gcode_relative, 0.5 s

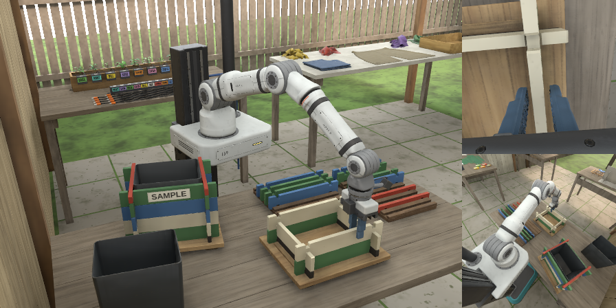R 763 38 117, 0 0 -100, 98 -18 0, 23. Base. Camera 1488 -856 880, -77 49 -41, 55 83 -3

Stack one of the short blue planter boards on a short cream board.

G91 G1 X-3.9 Y6.7 Z41.8
